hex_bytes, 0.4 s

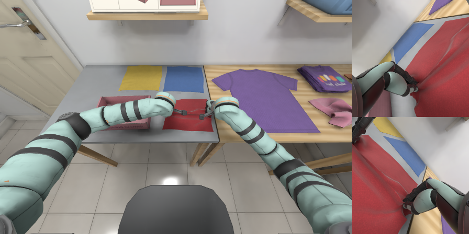R 163 501 345, 0 100 3, 0 -3 100, 0, tips 13 31 104, 18 39 104, 4 37 105. L -32 502 357, -1 100 0, 0 0 -100, 0, tips 12 -31 105, 18 -41 105, 4 -39 105. Base. Head 0 45. Camera 1280, 0 84 54, 100 0 0

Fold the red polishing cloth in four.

7FC86C6F17E58027FFFF68008008008008008008008008007EC7CD6F181B7FE7FEFFF800800800800800800800800800800800800800800
